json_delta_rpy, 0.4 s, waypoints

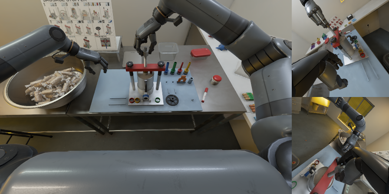R 569 -5 337, 0 -2 -100, -13 99 -2, 22, tips 16 28 123, 25 66 124, 6 66 124, -13 40 64. L 549 257 233, 0 0 -100, -31 95 0, 42, tips 17 -17 123, 26 -77 124, 6 -76 124, -13 -41 66. Base. Head 0 58. Camera 119 -2 653, 52 0 -85, -1 -100 0

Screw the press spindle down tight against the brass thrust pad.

{"right": {"position": {"x": 0.2, "y": 1.4, "z": -1.8}, "rotation": {"roll": 0.7, "pitch": -0.8, "yaw": -48.7}, "grip": 0.07, "thumb": {"thumb_x": 2.6, "thumb_y": 18.5, "thumb_z": -5.6}, "index": {"index_x": -1.0, "index_y": -8.0, "index_z": -2.0}, "middle": {"middle_x": 0.0, "middle_y": -8.0, "middle_z": -3.0}, "ring": {"ring_x": -0.1, "ring_y": 0.2, "ring_z": -4.9}}, "left": {"position": {"x": 0.0, "y": 1.2, "z": -0.1}, "thumb": {"thumb_x": -0.1, "thumb_y": -0.3, "thumb_z": 0.0}, "index": {"index_x": 0.3, "index_y": -0.5, "index_z": 0.0}, "middle": {"middle_x": 0.0, "middle_y": 0.3, "middle_z": 0.0}, "ring": {"ring_x": -0.2, "ring_y": -0.2, "ring_z": -0.6}}}
